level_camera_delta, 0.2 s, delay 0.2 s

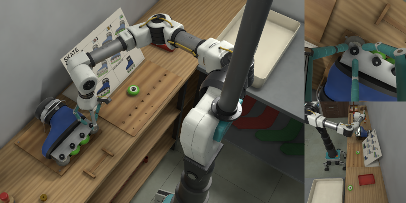R -201 1384 923, 0 100 0, -57 0 -82, 33, tips 0 -24 200, 20 12 200, -20 11 200. Base. Camera 1487, 3 80 60, 100 -4 0

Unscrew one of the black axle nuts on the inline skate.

R500509501500516500500t500500501i500500500m500500500
